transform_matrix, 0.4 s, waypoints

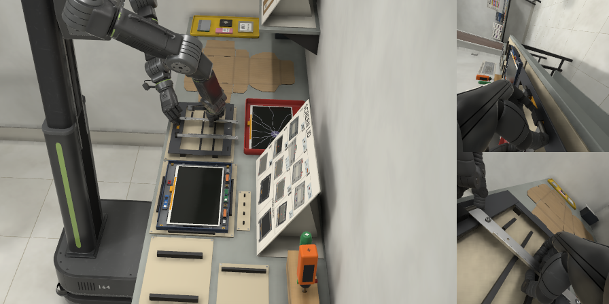R 403 61 4, 0 0 -100, 0 100 0, 3, tips 15 28 91, 15 50 91, 5 37 62, -8 34 56, -18 33 50. L 281 45 26, 50 -2 -87, 0 100 -2, 24, tips 11 -11 104, 13 -58 105, 6 -37 56, -9 -34 50, -18 -33 45. Base. Camera 515 -1709 1340, -2 77 -64, 100 4 2
right matrix: -1.000 -0.003 0.000 0.403 -0.003 1.000 0.002 0.061 0.000 0.002 -1.000 0.004; gripper: 0.003; thumb: 0.015 0.028 0.091; index: 0.015 0.050 0.091; middle: 0.005 0.037 0.062; ring: -0.008 0.034 0.056; little: -0.018 0.033 0.050
left matrix: -0.865 -0.003 0.501 0.281 -0.013 1.000 -0.017 0.045 -0.501 -0.021 -0.865 0.026; gripper: 0.024; thumb: 0.011 -0.011 0.104; index: 0.013 -0.058 0.105; middle: 0.006 -0.037 0.056; ring: -0.009 -0.034 0.050; little: -0.018 -0.033 0.045
base: 0.000 0.000 0.000

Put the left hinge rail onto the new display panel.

right matrix: -1.000 -0.004 0.000 0.403 -0.004 1.000 0.002 0.061 0.000 0.002 -1.000 0.009; index: 0.015 0.051 0.091; middle: 0.005 0.037 0.063; little: -0.018 0.033 0.051
left matrix: -0.866 -0.002 0.501 0.281 -0.014 1.000 -0.019 0.044 -0.500 -0.024 -0.866 0.031; gripper: 0.010; thumb: 0.014 -0.035 0.100; index: 0.016 -0.036 0.098; middle: 0.006 -0.037 0.053; ring: -0.009 -0.035 0.048; little: -0.018 -0.034 0.044
